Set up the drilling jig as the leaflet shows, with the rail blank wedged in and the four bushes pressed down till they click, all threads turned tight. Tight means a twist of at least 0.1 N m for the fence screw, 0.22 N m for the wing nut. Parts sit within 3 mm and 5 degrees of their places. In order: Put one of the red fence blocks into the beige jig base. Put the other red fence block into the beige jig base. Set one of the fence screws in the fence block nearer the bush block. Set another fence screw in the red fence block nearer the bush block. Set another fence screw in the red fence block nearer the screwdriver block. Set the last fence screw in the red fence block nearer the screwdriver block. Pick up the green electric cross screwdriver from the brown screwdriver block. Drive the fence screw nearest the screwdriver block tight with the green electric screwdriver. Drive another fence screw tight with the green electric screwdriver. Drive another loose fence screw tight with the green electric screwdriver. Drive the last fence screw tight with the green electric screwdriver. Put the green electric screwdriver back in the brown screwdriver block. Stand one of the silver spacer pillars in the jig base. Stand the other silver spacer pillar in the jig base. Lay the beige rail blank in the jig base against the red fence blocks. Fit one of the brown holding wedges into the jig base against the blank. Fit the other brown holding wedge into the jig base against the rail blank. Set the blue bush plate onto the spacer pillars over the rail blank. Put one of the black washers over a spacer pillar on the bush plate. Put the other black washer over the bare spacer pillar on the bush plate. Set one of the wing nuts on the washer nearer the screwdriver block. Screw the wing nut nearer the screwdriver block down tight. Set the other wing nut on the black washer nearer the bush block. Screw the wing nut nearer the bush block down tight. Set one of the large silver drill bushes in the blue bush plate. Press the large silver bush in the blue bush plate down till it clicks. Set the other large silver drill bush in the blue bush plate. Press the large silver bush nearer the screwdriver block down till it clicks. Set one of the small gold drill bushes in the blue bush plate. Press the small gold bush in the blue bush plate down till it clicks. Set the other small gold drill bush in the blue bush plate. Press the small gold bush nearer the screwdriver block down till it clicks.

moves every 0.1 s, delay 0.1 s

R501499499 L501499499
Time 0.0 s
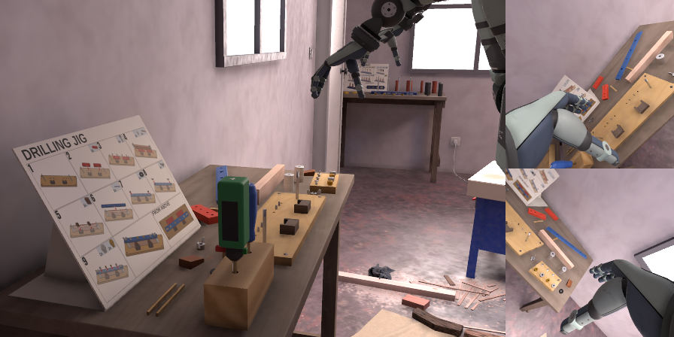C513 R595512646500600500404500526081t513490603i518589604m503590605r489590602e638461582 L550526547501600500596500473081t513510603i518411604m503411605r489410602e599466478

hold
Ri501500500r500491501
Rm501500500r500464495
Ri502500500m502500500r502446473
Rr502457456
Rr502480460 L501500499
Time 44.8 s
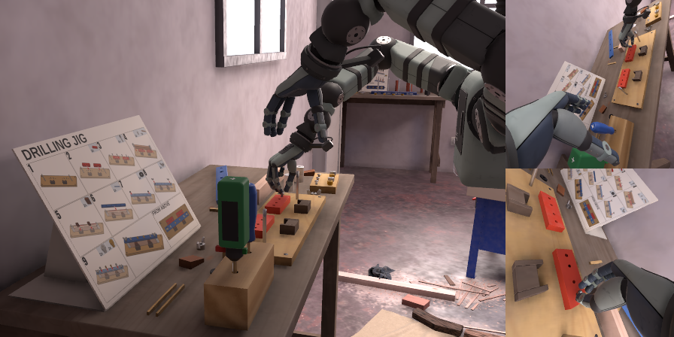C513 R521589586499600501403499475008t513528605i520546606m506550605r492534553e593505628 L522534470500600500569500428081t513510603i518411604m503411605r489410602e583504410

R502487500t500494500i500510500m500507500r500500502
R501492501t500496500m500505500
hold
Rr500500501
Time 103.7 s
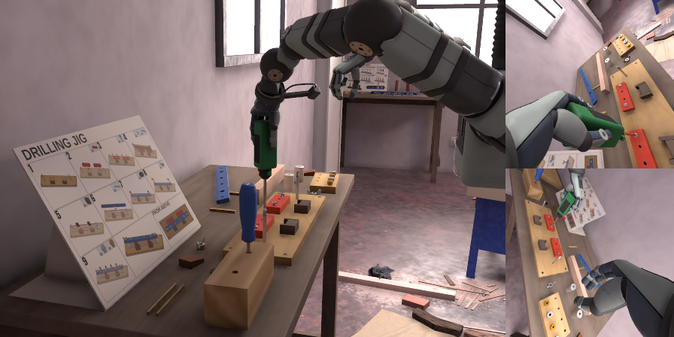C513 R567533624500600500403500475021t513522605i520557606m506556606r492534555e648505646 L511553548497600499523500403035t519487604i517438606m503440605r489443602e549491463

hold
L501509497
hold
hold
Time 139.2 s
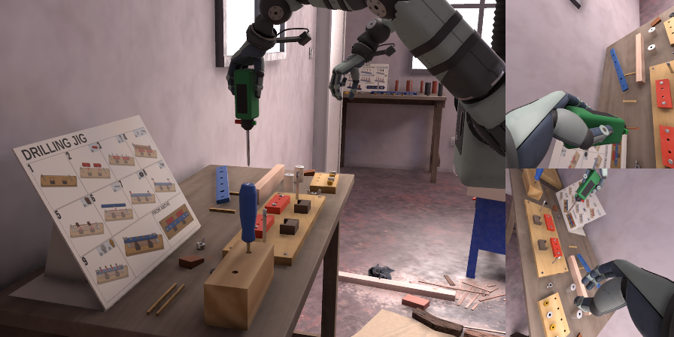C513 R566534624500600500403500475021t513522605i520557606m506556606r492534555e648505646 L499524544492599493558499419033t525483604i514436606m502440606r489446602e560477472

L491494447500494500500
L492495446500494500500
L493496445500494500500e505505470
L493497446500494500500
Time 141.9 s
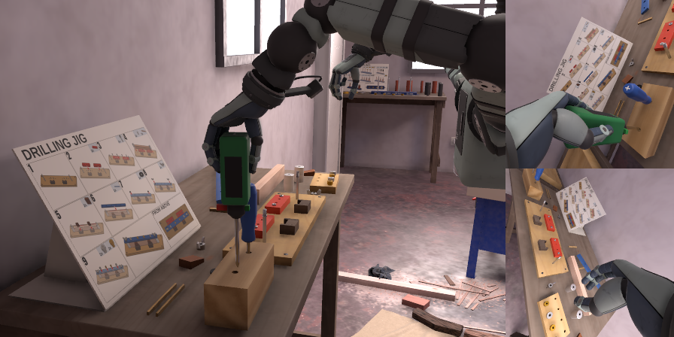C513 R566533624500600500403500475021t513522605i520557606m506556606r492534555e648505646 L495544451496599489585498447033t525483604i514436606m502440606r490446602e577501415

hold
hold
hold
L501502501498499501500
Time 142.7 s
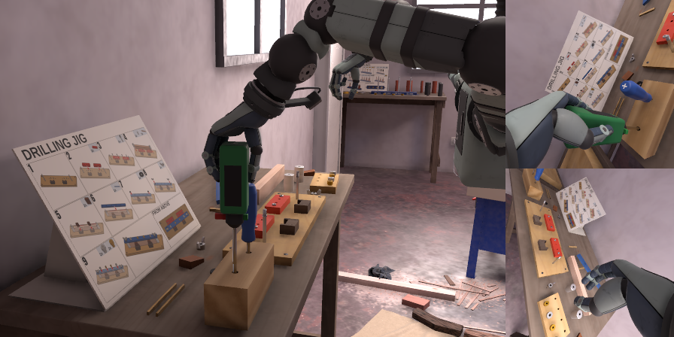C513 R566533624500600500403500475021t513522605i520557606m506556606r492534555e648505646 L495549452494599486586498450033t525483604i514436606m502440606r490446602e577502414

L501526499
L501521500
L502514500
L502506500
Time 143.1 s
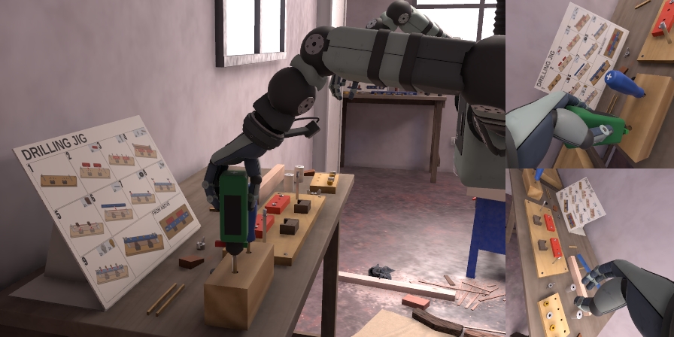C513 R566533624500600500403500475021t513522605i520557606m506556606r492534555e648505646 L495560452494599486586498450033t525483604i514436606m502440606r490446602e577507412

L502501500
hold
hold
L501498500t497473492i502520495m501508497r500502499
Lt498490498i501507499m501503499r500501500
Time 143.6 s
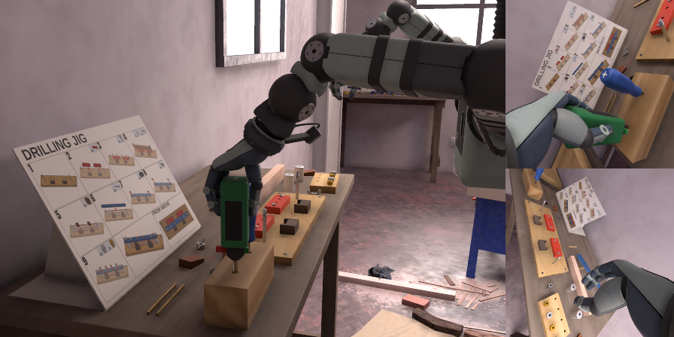C513 R566533624500600500403500475021t513522605i520557606m506556606r492534555e648505646 L495561452494599486586498450033t525483604i514436606m502440606r490446602e577508412

Lt499500500i500499500m500499500r500499500
Lt499500500
Lt499500500i500499500m500499500r500499500
Lt499500500i500499500m500499500r500499500
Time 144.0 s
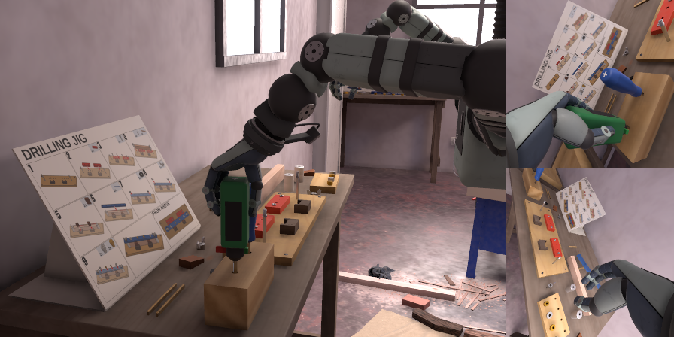C513 R566533624500600500403500475021t513522605i520557606m506556606r492534555e648505646 L495561452494599486586498450037t526486604i514434606m502439606r490445602e577508412

Lt500502500i500497500m500497500r500497500
Lt496506500i501494500m500494500r500491500
Lt491508500i502492499m501492499r500486500
Lt490508500i503491499m501490499r500485500
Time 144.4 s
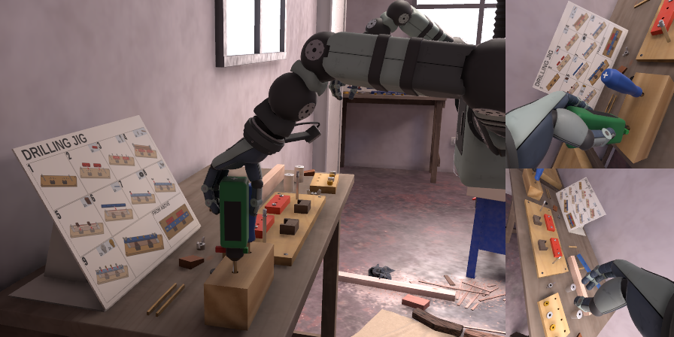C513 R566533624500600500403500475021t513522605i520557606m506556606r492534555e648505646 L495561452494599486586498450042t525488604i514431606m502436606r489441602e577508412

L501500500t492508501i503490500m501490500r500486500
Lt495507500i502492500m500491500r500490500
Li501496500
Lt498502500i501500500
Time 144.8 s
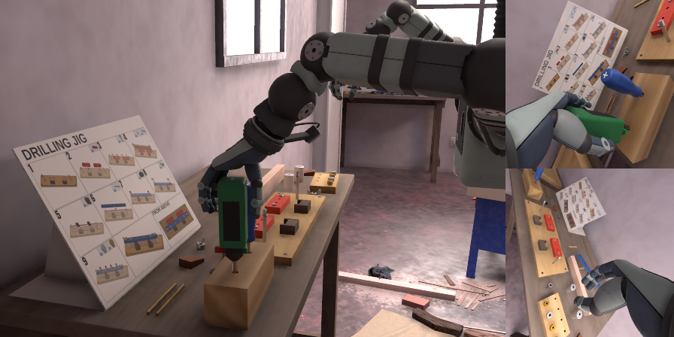C513 R566533624500600500403500475021t513522605i520557606m506556606r492534555e648505646 L495561452494599486586498450066t514499605i517418605m503423605r489422602e576508412

Li500502500
Li500503500
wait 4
L501497500
L501488500
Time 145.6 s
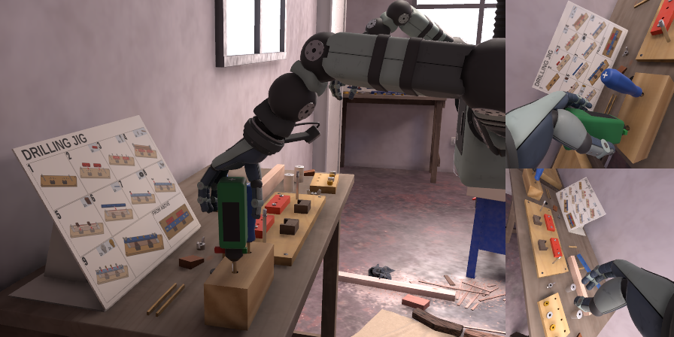C513 R566533624500600500403500475021t513522605i520557606m506556606r492534555e648505646 L495561452494599486586498450066t513500605i517421605m503421605r489421602e576508412

L501477500
L502471500
L502469500
L502472500
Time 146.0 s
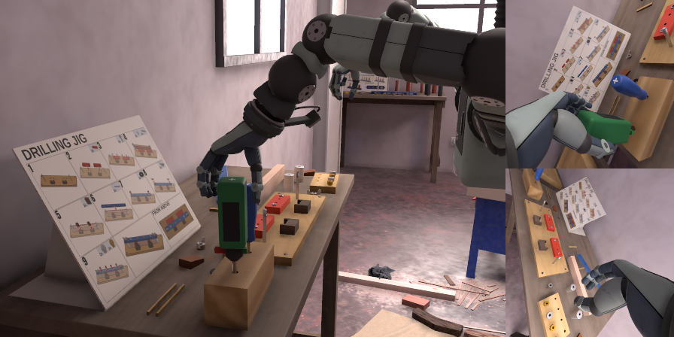C513 R566533624500600500403500475021t513522605i520557606m506556606r492534555e648505646 L495553452494599486586498450066t513500605i517421605m503421605r489421602e577504413

L501477500
L501486500
hold
hold
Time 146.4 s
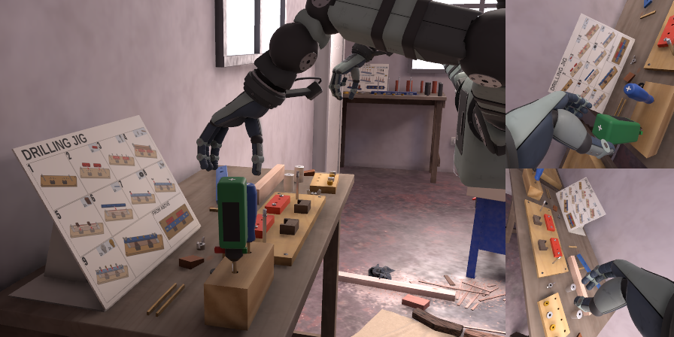C513 R566533624500600500403500475021t513522605i520557606m506556606r492534555e648505646 L495544452494599486586498450066t513500605i517421605m503421605r489421602e577499415

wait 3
L501500499
hold
L501500500
L501500500
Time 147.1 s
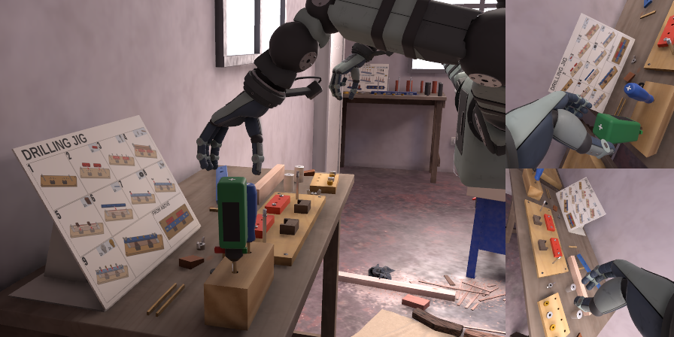C513 R566533624500600500403500475021t513522605i520557606m506556606r492534555e648505646 L495544452494599486586498450066t513500605i517421605m503421605r489421602e577499415

hold
R500501501t500499500m500501500 L502498500
R496508506t500496500i500504500m500504500 L507493504501502500500
R491518512t500492500i500507500m500508500 L513486509502505500500
R486527518t500490500i500510500m500510500 L521483514503507499500
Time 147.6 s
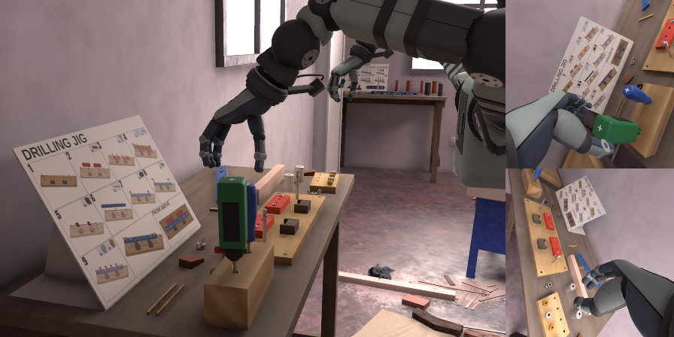C513 R565536626500600500403500475026t513520605i520559606m506559606r492534555e648506646 L497542453494599487585498448066t513500605i517421605m503421605r489421602e578499415

R483532522500500501500t500488500i500511500m500511500 L528483519504508498500
R481535524 L533484523505509497500
R480537525 L536485525505510497500e506506494
R480537525m500502500 L535489523505510497500e503510494
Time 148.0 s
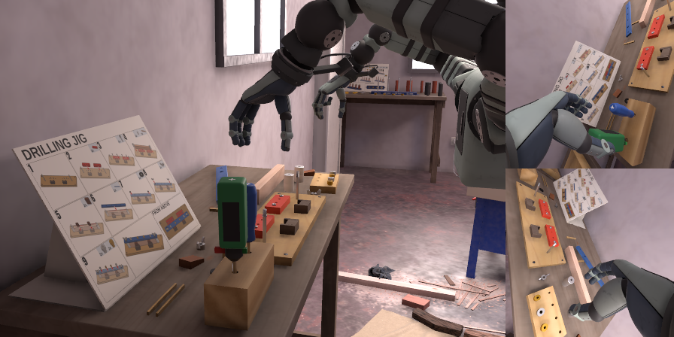C513 R557550636500600500403500475049t513508605i520570606m506570606r492534555e645510647 L509535462496600493578499437066t513500605i517421605m503421605r489421602e582499413

R480537524 L531493520504508497500e502509495
R480538524 L524498516503507498500
R480538524 L517503512502505498500
R481538524 L510503506
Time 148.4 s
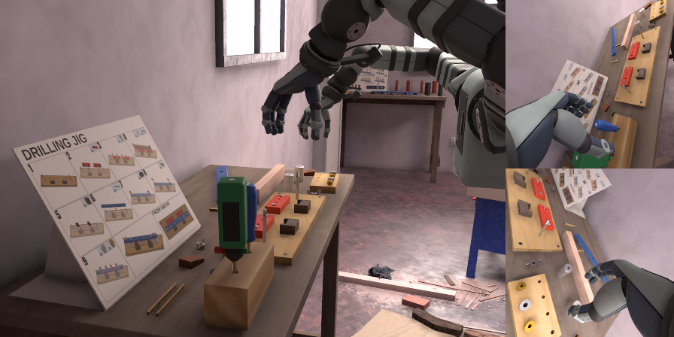C513 R549565645500600500403500475051t513507605i520571606m506571606r492534555e639511648 L520533469498600498571500429066t513500605i517421605m503421605r489421602e583503410

R482537522 L504501501501501500500
R484534519
R487529516
R492522510
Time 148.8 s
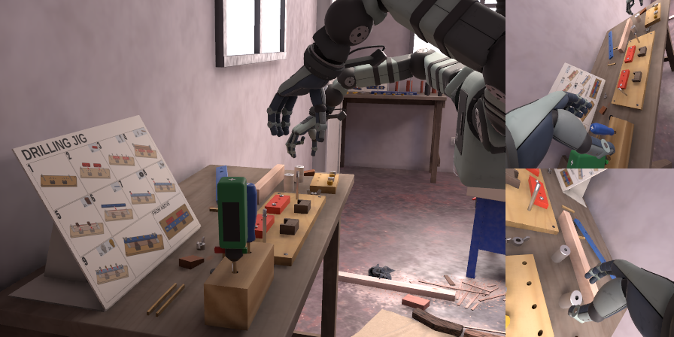C513 R540583656500600500403500475051t513507605i520571606m506571606r492534555e628513647 L523534471499600500569500427066t513500605i517421605m503421605r489421602e583505410

R496515505
R499508502
hold
hold
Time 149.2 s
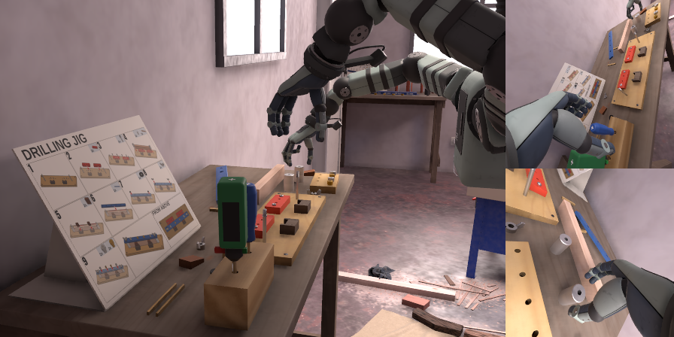C513 R538589659500600500403500475051t513507605i520571606m506571606r492534555e623515647 L523534471499600500569500428066t513500605i517421605m503421605r489421602e583505410

hold
hold
R502505499t500504500i500498500m500496500e500506501
R502511499t500507500i500494500m500493500
R502513499t500510500i500491500m500490500
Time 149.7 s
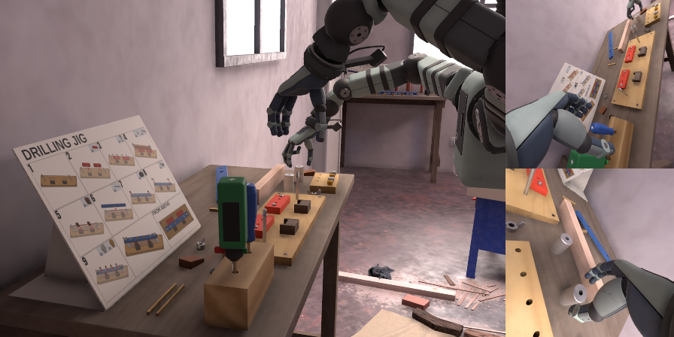C513 R538590658499600500403500475050t513508605i520571606m506571606r492534555e624516647 L523534471499600500569501428066t513500605i517421605m503421605r489421602e583505410

R501510499t500511500i500490500m500489500
Rt500511500i500489500
Rt500503500i500493500m500494500
Ri499498499m500498499
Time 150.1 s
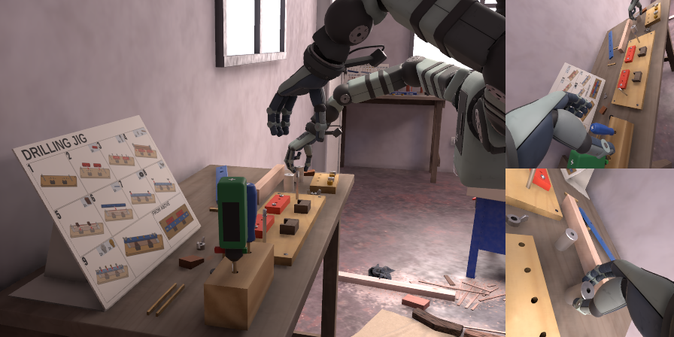C513 R538594658500600500403500475026t513520605i520558606m506559606r492534555e623518647 L523534471499600500569500428066t513500605i517421605m503421605r489421602e583505410

Rt501510497i499495498m499494497r500500499
Rt502522493i499491497m499490496r500500498
Rt503528490i498487496m499487495
Rt501519494i499491497m500491497r500500498
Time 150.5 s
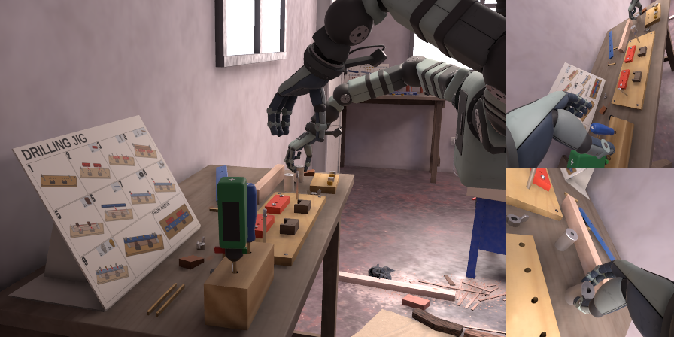C513 R538594658500600500403500475022t513522604i520556605m505557605r492534554e623518647 L523534471499600500569500428066t513500605i517421605m503421605r489421602e583505410

Rt501517495r500500498
Rr500500498
Rr500500498
R501497499
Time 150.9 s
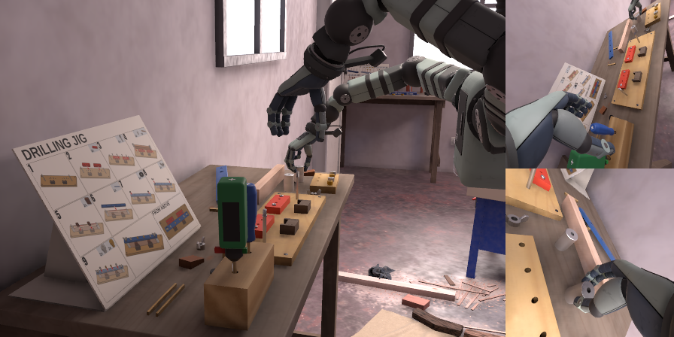C513 R538594658500600500403500475022t513522604i521556605m505557605r492534552e623518647 L523534471499600500569500428066t513500605i517421605m503421605r489421602e583505410

R501487495r500500498
R500476488
R499469476
R498468465t501518494m500490496r500501498
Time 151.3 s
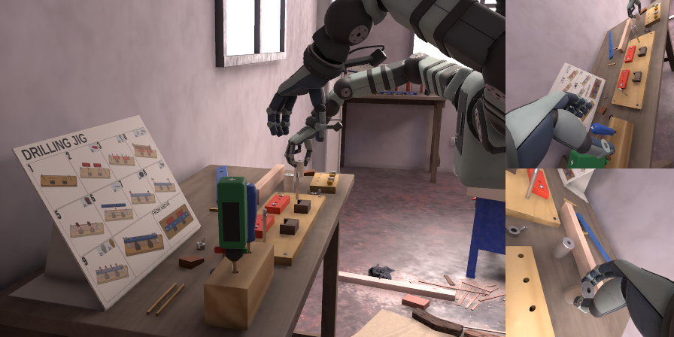C513 R538588655500600500403500475022t513522604i521556605m505557605r492534550e625516647 L523534471499600500569500428066t513500605i517421605m503421605r489421602e583505410

R497469457t501521493i498489497m500489496
R496472453t502524491i498488496m500488495
R496475451t502525491i498487496m499487495r500501499
R497477451e492489495
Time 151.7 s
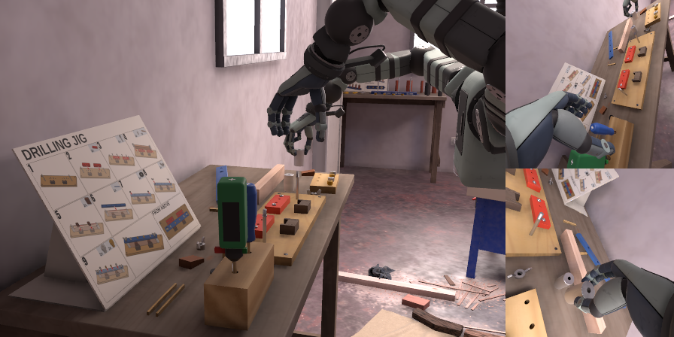C513 R536576639499600500403500475022t512522604i521556605m506557605r492535548e626510646 L523534471499600500569501428066t513500605i517421605m503421605r489421602e583505410

R497478450r500501499
R497481449
R496484448t503523491i497489496m500488495
R497488450t503522492i498489497m500489496
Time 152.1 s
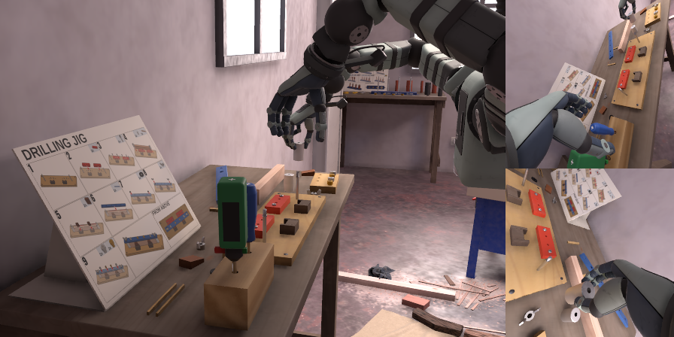C513 R534567614499600500403500475021t512522604i521555605m504557605r492536547e622504643 L523534471499600500569500428066t513500605i517421605m503421605r489421602e583505410

R497494456
R498501463
R499508477
R501512490t502520494
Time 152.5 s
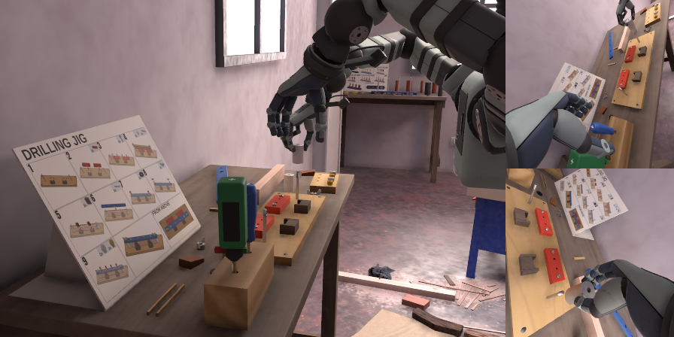C513 R532565596500600501403500475022t513522604i521556605m504557605r492536547e613498637 L523534471499600500569501428066t513500605i517421605m503421605r489421602e583505410

R501508497i498489497m501490496
Rt502519494i498490497
hold
Rt502519494i498491497m500491496
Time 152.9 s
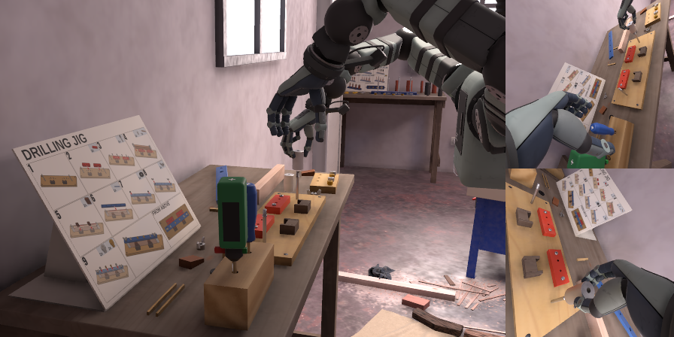C513 R532569595500600500403500475022t513521604i521555605m506557605r492536547e611499637 L523534471499600500569501428066t513500605i517421605m503421605r489421602e583505410

Rt502518494
hold
Rt502520494i498490497m499490497
Rt502524492i498489496m499489496
Rt503525491i498488496m499488495
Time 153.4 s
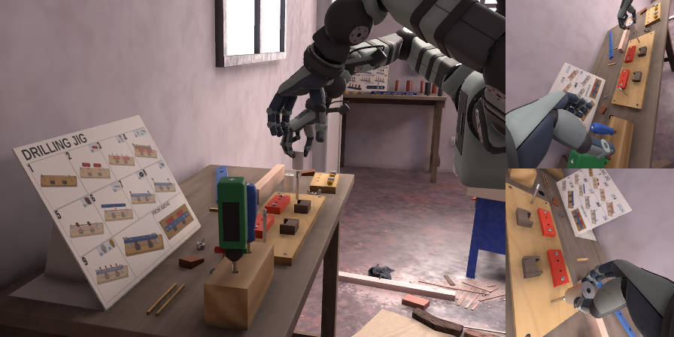C513 R532568595500600500403500475022t512521604i520555605m506557605r492536547e611499637 L523534471499600500569501428066t513500605i517421605m503421605r489421602e583505410

hold
hold
R502500501
R502502501499500501500
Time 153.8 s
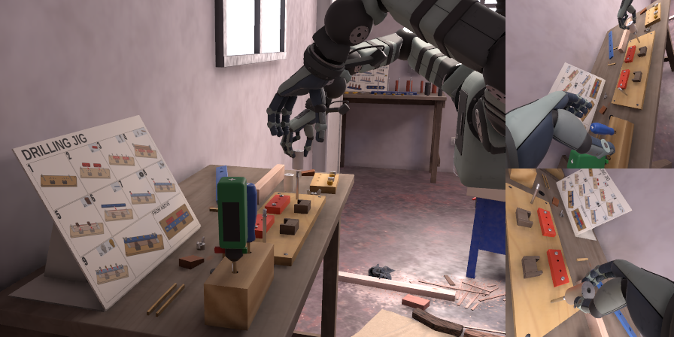C513 R532568595500600500403500475022t512522604i520555605m505557605r492536547e611499637 L523534471499600500569501428066t513500605i517421605m503421605r489421602e583505410

R502503501
R501504500t502523492m500489496
R501504499
R501504500
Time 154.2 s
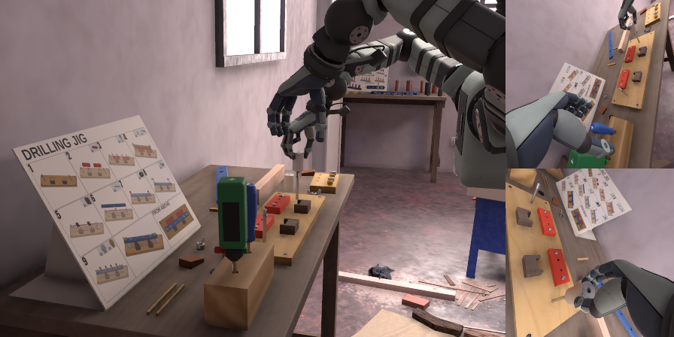C513 R532570595499600499403499475022t512522604i520555605m505557605r492536547e611500637 L523534471499600500569501428066t513500605i517421605m503421605r489421602e583505410

R501504500e497506502
R501504500t503522493i498489497
hold
hold
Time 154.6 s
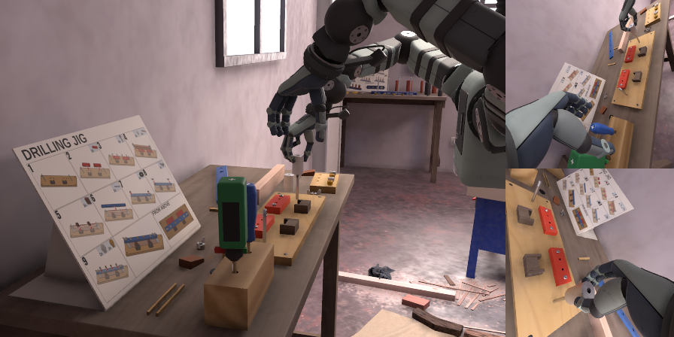C513 R532572595499600500403499475022t512522604i520555605m505557605r492536547e611501638 L523534471499600500569501428066t513500605i517421605m503421605r489421602e583504410

Rt502521493m500490496
Rt502520493
R502501500i499490497
R502510500t502520494m500490497
